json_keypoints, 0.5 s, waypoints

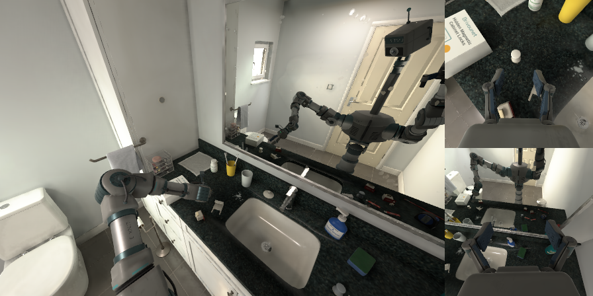R 645 -118 1596, 90 11 -41, 15 -99 7, 96. L 460 567 1020, 48 51 -71, 73 -69 0, 57. Base. Head 43 31. Camera 71 67 1701, 62 58 -53, 68 -73 0
{"right": {"points": [536.6, -131.2, 1646.2, 636.4, -61.2, 1592.3, 653.6, -175.6, 1600.4]}, "left": {"points": [402.1, 506.2, 1105.6, 487.5, 541.1, 1019.7, 431.7, 593.9, 1020.0]}, "base": [0.0, 0.0, 0.000], "head": [0.749, 0.549]}

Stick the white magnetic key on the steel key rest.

{"right": {"points": [535.8, -119.6, 1646.4, 635.5, -49.8, 1592.2, 652.9, -164.1, 1601.0]}, "left": {"points": [402.1, 513.2, 1101.8, 487.4, 547.8, 1015.7, 431.5, 600.4, 1015.7]}, "base": [0.0, 2.8, 0.000]}
